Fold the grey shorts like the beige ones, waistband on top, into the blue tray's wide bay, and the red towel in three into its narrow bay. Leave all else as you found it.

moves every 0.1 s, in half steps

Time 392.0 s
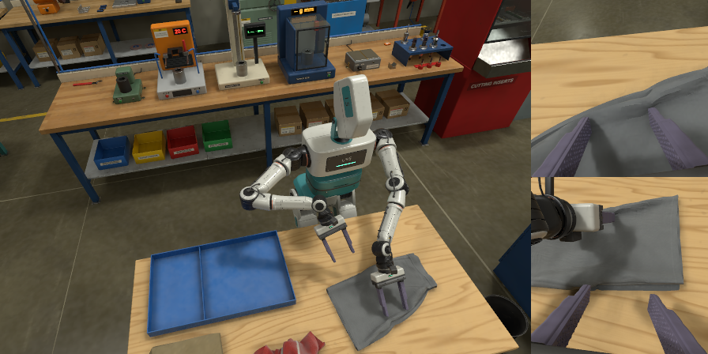C544 R574813441540579453409526467080e474763486 L623839391520571433404500471080e638768502

L502512499
L501512498
L500514500
L501502498500500500500
L500502500
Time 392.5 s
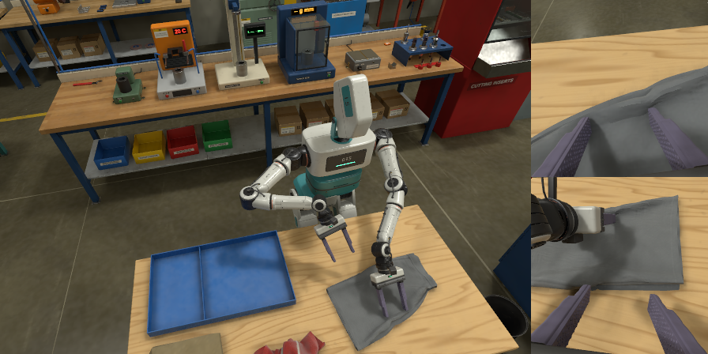C544 R574813442540579453409526467080e474763486 L623840390520570432404500471080e637770502

hold
hold
hold
hold
L500504500502500501500
L501504502
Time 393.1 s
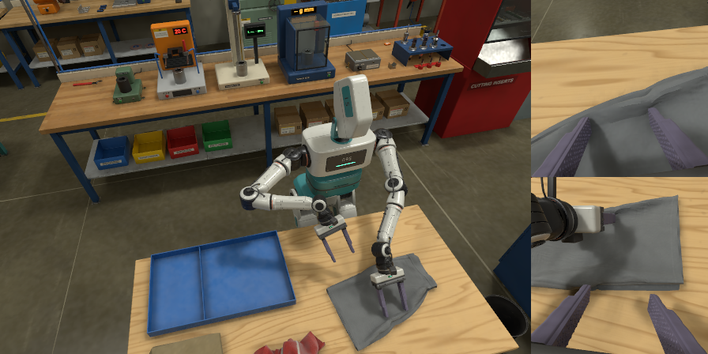C544 R574813441540579453409526467080e474764486 L623840390520571432404500471080e637770502

L501506502
hold
L499506502502500501495
L499508502
L499508502502500501492
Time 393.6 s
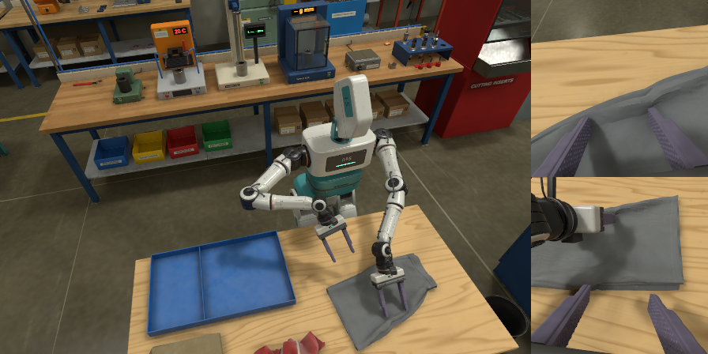C544 R574813441540579453409526467080e474763486 L623840390520571432404500472078e638769502

hold
L499508502500500500497
hold
L501510502502500501495
hold
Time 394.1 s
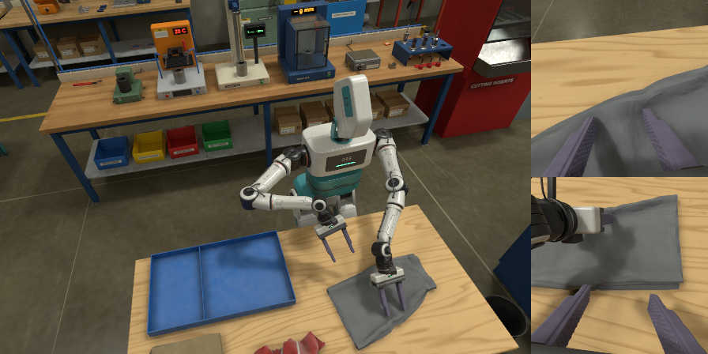C544 R574813442540579453409526467080e474763486 L623840390520570432404500472065e638769502

L501508502502500501495
hold
L500508500502500501497
hold
L499508502502500501497
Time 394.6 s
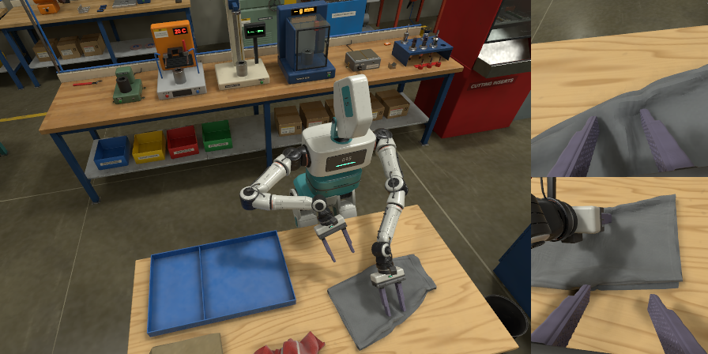C544 R574813442540579453409526467080e474764486 L623840390520570432404500472055e638770502

hold
L499508502502500501492
hold
L499508502502498501497
hold
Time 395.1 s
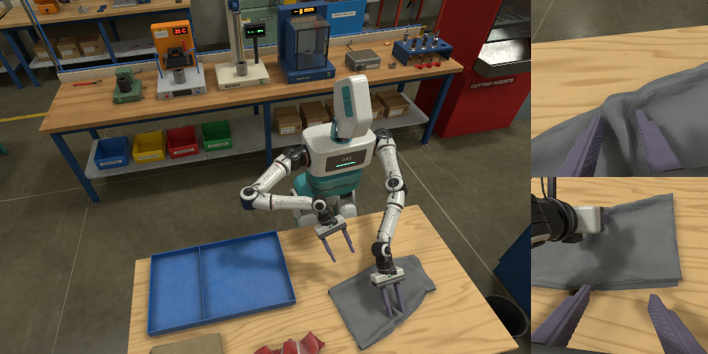C544 R574813441540579453409526467080e474763486 L623840390521571432404500471045e638770502

L499510502502500501492
hold
L501508502502500501497
hold
L502508501502500501492
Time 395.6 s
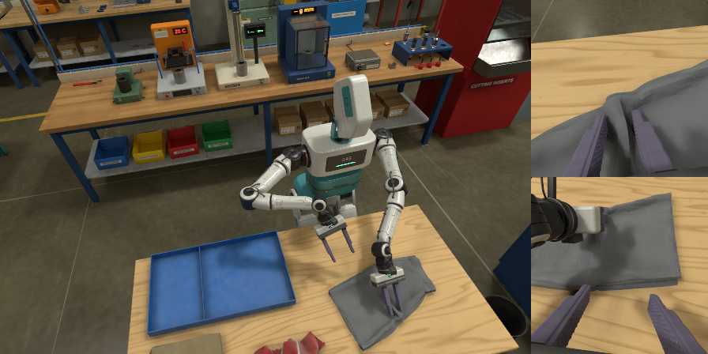C544 R574813441540579453409526467080e474763486 L623840390520571432404500471028e638770502

hold
L501508502502500501497
hold
L501508502502500501492
hold
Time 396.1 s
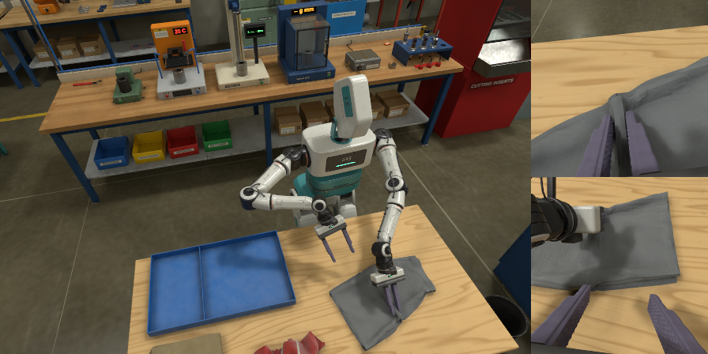C544 R574813441540579453409526467080e474763486 L623840390520571432404500472018e638769502

L502508501502500501497
L501508502502500499495
hold
hold
L503508503502498501496
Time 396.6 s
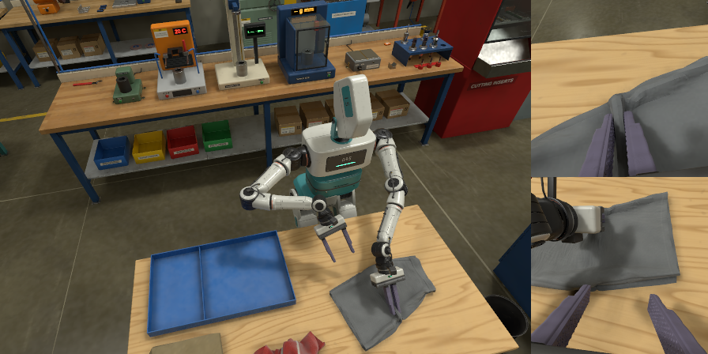C544 R574813441540579453409526467080e474763486 L623840390520571432404500472013e638770502

L504508501502498501495
L504508501502500501494
hold
L502508501501500498495
L501508502501500498495
